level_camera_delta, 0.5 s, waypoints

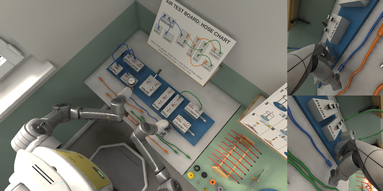R 56 1285 176, 37 86 -34, 69 0 73, 19, tips 16 26 123, 17 75 124, 7 47 80, -11 44 71. L -219 1286 434, -36 87 33, -68 0 -73, 18, tips 16 -27 122, 17 -75 123, 7 -47 80, -11 -43 71. Base. Camera 2036, -7 95 31, 100 7 0

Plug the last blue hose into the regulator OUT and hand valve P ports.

R500523500500502500501t500500500m500500500r500500499 L502524502500498500492t501493499i501507499m500500499r500499499 B500500500
